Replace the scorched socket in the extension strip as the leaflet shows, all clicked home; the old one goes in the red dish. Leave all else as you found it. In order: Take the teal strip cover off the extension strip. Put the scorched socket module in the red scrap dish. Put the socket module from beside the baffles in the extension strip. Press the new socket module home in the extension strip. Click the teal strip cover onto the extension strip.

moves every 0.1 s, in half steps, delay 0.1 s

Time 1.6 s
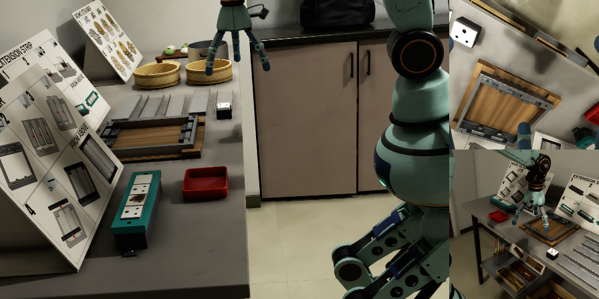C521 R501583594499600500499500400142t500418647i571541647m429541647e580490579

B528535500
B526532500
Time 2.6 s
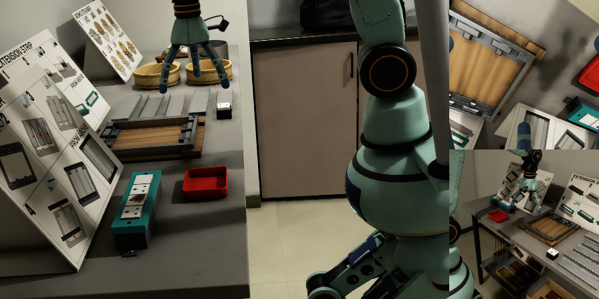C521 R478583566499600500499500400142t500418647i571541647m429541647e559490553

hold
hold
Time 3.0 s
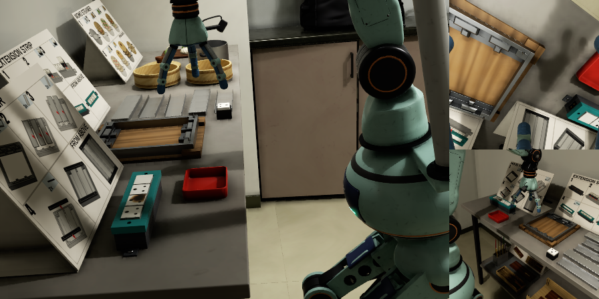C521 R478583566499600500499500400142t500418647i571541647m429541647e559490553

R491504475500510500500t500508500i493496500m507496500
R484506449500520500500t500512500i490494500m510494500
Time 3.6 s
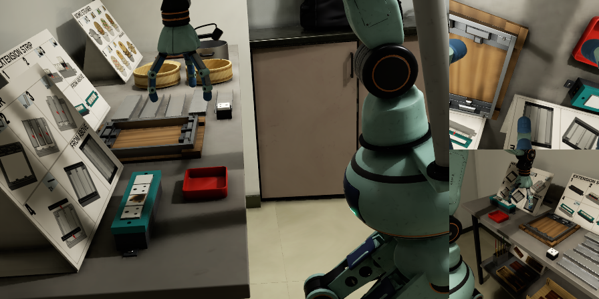C521 R472585548500600501471501404118t500432647i557533647m443533647e552492550

R465516403500558500500t500506500i496497500m504497500
R465518403497560501500t500507500i496498500m504498500
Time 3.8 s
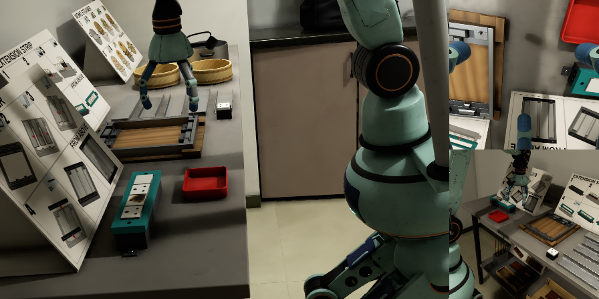C521 R468587537500600502452501412107t500435647i552530647m448530647e547494547

R465518403497560501500t500504500i499500500m501500500
R465518403499560502500t500503501i489494500m511494500
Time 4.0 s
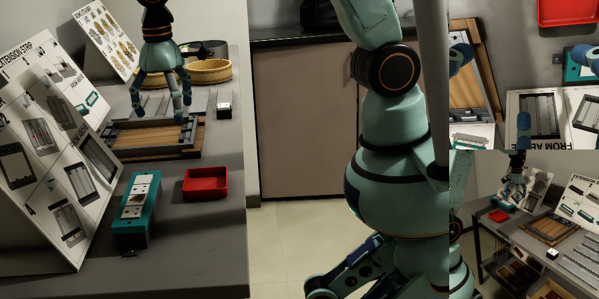C521 R464589526500600501433501426102t500440647i551529647m449529647e542497544

R465520403499560502500t500501500i498499500m502499500
R467524404497560501500i498499500m502499500
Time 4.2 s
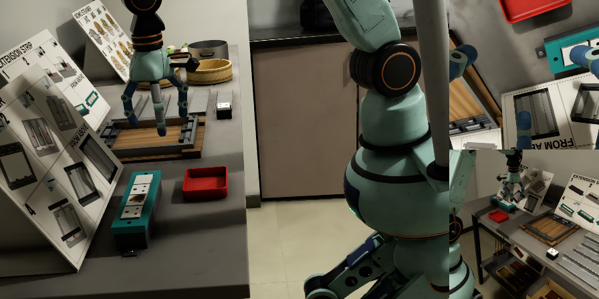C521 R460591515500600501418501443095t500441647i546527647m454527647e537501540

R466526405497556501500t500502500i504502500m497502500
R466528405499552502500t500502500m498501500
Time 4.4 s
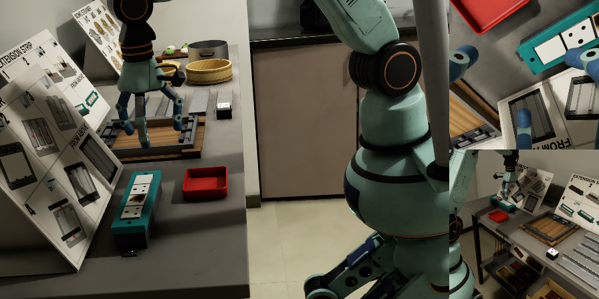C521 R457593505500600501407501463095t500442647i547527647m453527647e531505535

R470532414499546502500i502501500
R475536428499538502500
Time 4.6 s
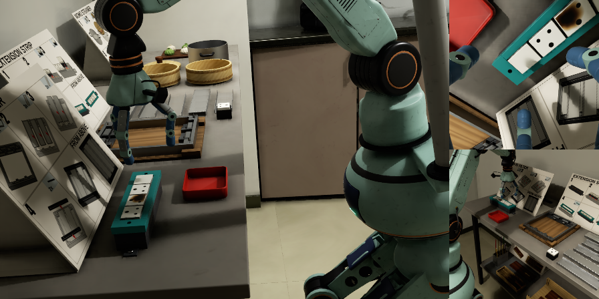C521 R453597494500600501402501481096t500443647i549528647m452528647e527510529

R481536450499528502500
R487532468497518501500
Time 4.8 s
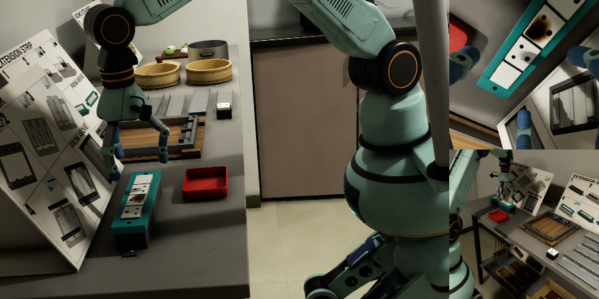C521 R451601487500600501400500495097t500443647i549528647m452528647e523514525

R494520486497508501500
hold
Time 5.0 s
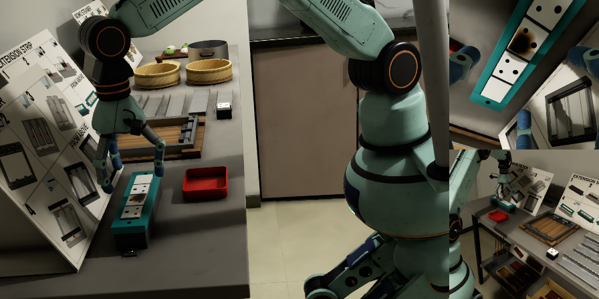C521 R449604484500600500400500500097t500443647i549528647m452528647e522516524

hold
R500500500500500500500
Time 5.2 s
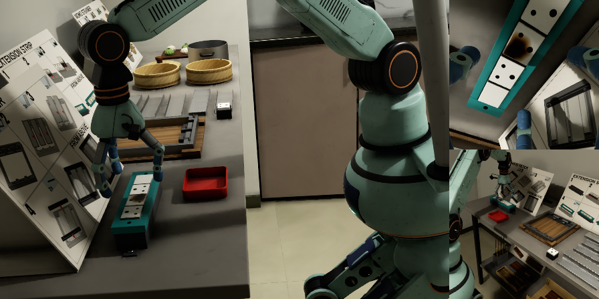C521 R449604484500600500400500500097t500443647i549528647m452528647e522516524

R500500500
R500504500
R500524500
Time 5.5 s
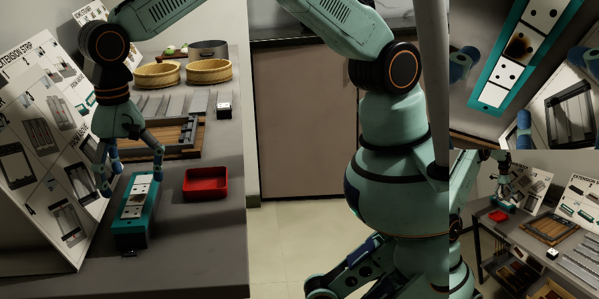C521 R449604484500600500400500501097t500443647i549528647m452528647e522516524

R499544497t500505500i496498500m504498500
R499544497
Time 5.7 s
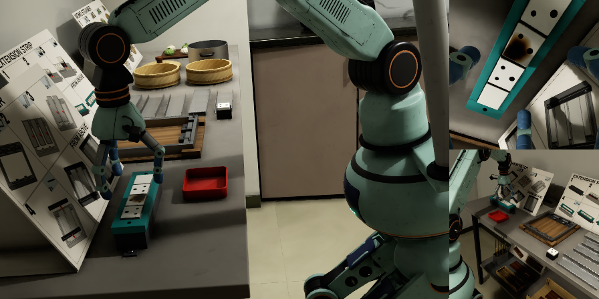C521 R450608484500600500400500500096t500443647i549528647m452528647e521518524

R498536499m504498500
R499518502t500503500i496498500m503498500
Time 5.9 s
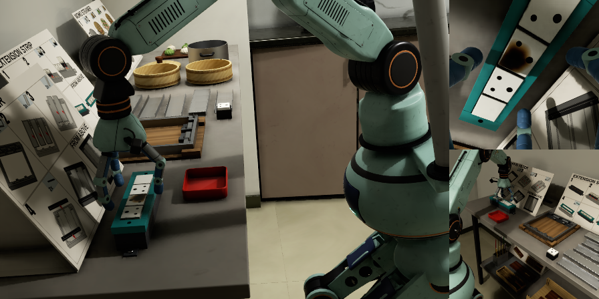C521 R449613484500600500400500500089t500447647i546527647m455526647e520519523

Rt500498500i497498500
R500500500t500502500i495497500m505497500
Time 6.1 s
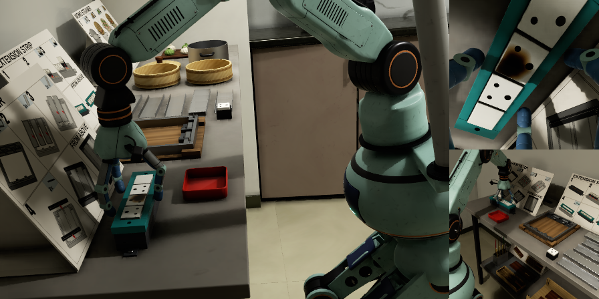C521 R449614484500600500400500500087t500448647i544526647m456526647e520519523

Rt500509499i489493498m512493498
Rt500515498i483490497m518490497
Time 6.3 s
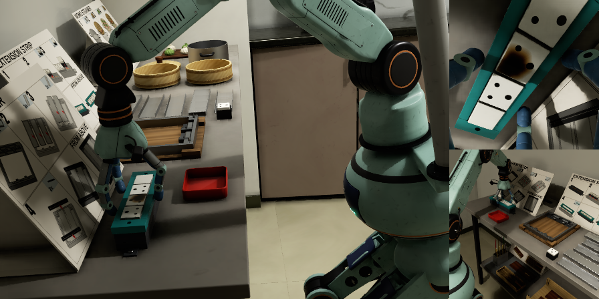C521 R449614484500600500400500500083t500448647i542524647m459524647e520519523

Rt500517498i482490496m518489496
Rt500521496i483489495m516489495
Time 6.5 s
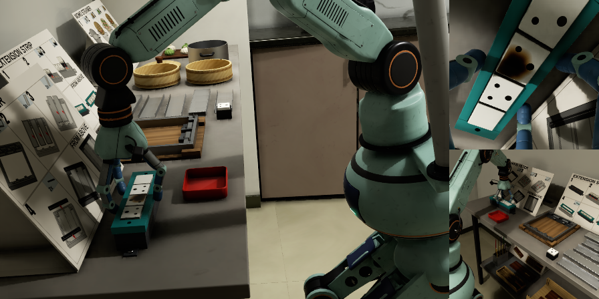C521 R449614484500600500400500500069t500450647i534521646m467521646e520519523

Rt500523496i487489496m513488496
Ri491488497m510488496
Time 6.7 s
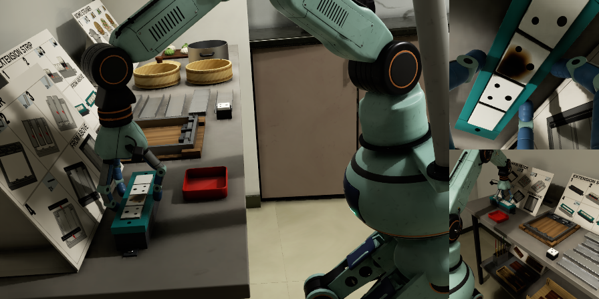C521 R449614484500600500400500500063t500451647i528520645m472520645e520519523

Rt500521497i494488498m508488497
Ri494487497m507487497
hold
R500498500t500522496i494486496m506486496
R500492500
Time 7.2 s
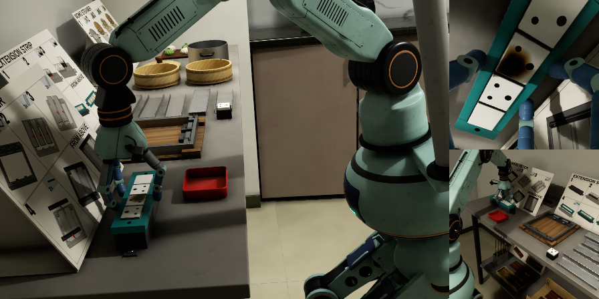C521 R449614484500600500400500500063t500450647i528520645m472520645e520519523

R500482500i495486497m505486497
R503466499
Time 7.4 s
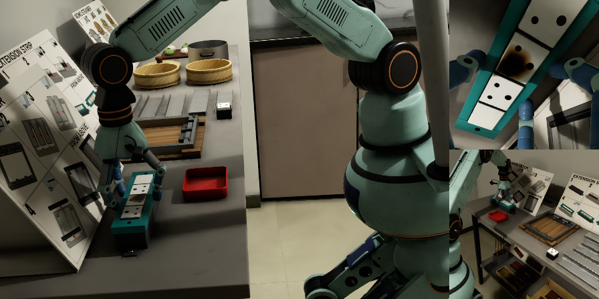C521 R449614484500600500400500500063t500450647i528519645m472519645e520519523

R511456492
R535464471i488490495m512490495
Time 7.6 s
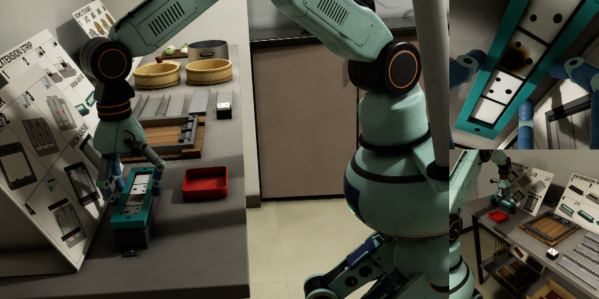C521 R450609484500600500400500501063t500450647i528519645m472519645e522517524

R562476451
R576498441
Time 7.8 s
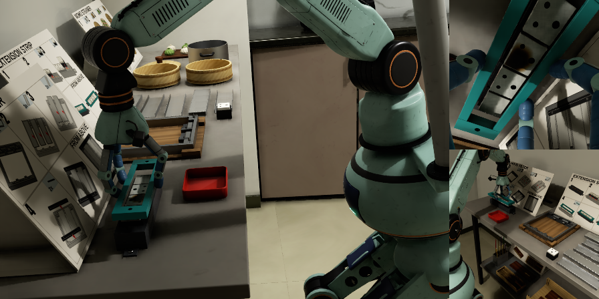C521 R454606479500600500400500501062t500451647i527520645m473520645e526514522

R577520439i491488496m508489496
R565546449t500520497i493489497m506488497
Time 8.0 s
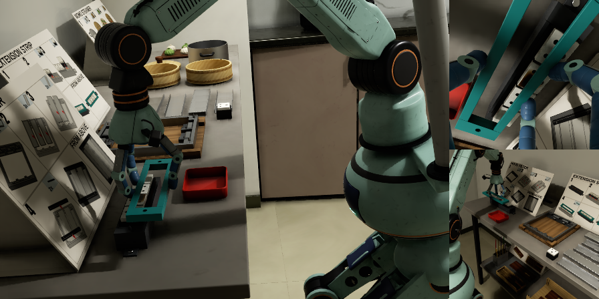C521 R463606473500600500400500500060t500451647i526521644m475521644e529512520

R550560461t500519497i495489498
R530560477m505489498
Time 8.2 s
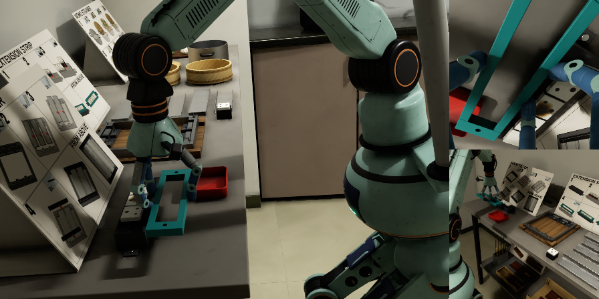C521 R470612467500600500400500500060t500451647i526521644m475521644e530512517

R512552490t500518497i495489498m504489498
R504536497i494491498m506491498
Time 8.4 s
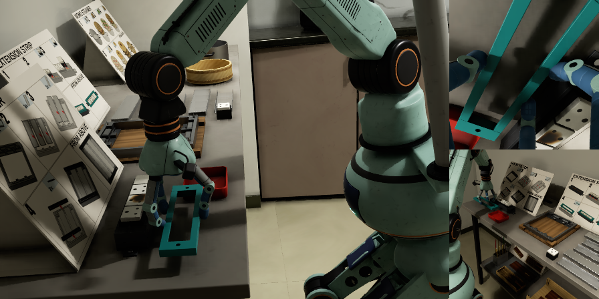C521 R473619465500600500400500501061t500451647i526521645m474521645e529514516

R503522499
R500510500
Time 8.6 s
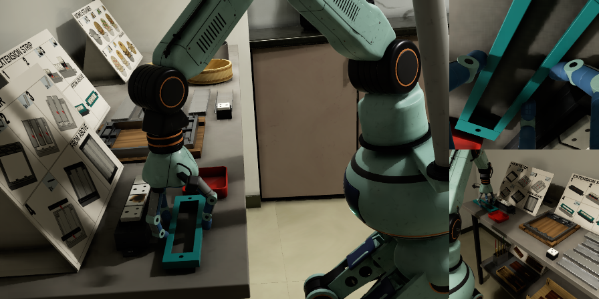C521 R473622465500600500400500500061t500451647i526521645m474521645e528515515

hold
Rt500517498i495491498m504491498
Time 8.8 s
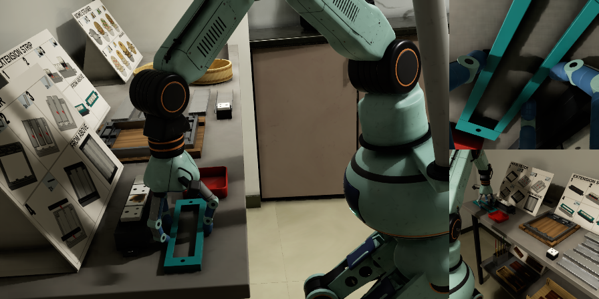C521 R473623465500600500400500500061t500452647i526521645m475521645e528515515

Rt500516498
R500500500t500512499i496494499m504494499
Rt500504500i499498500m501498500
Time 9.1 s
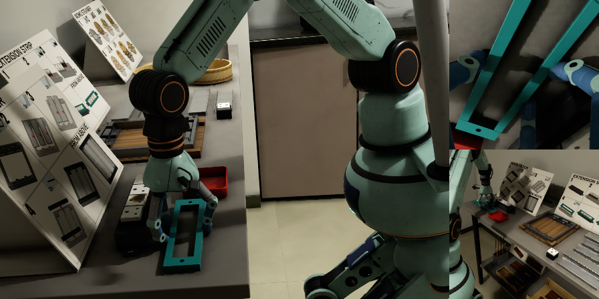C521 R473623465500600500400500500061t500451647i527521645m474521645e528515515

Rt500499500i501500500m499500500
Rt500497500i503501500m497501500
Rt500495500i504502500m496502500
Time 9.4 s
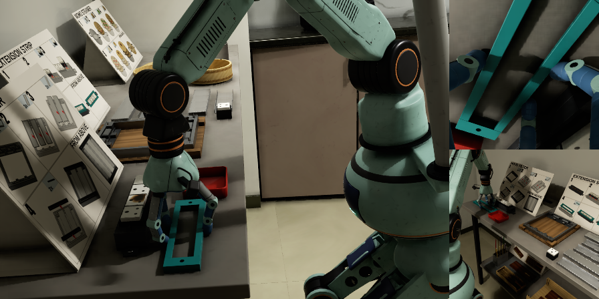C521 R473623465500600500400500500064t500450647i527522645m474522645e528515515

Rt500489500i519507501m480507501
Rt500492500i518506501m481506501
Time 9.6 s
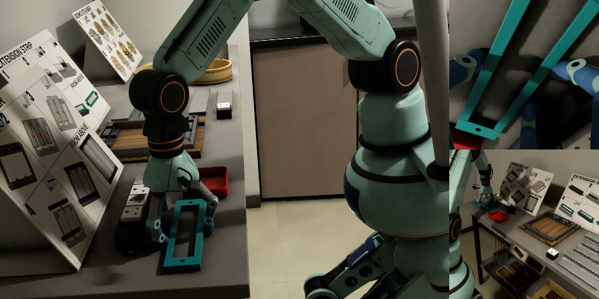C521 R473623465500600500400500500070t500447647i530523645m471523645e528515515

Rt500499500i514503501m486503501
Rt500505500
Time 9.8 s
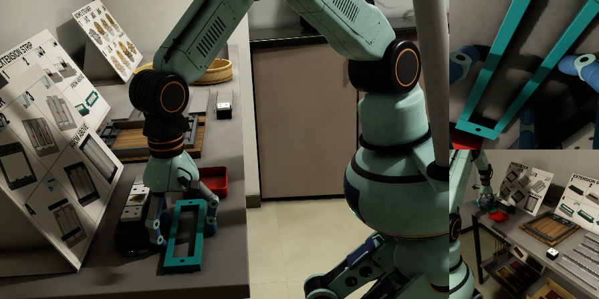C521 R473623465500600500400500500092t500440647i543528647m457528647e528515515

Rm498499500
hold
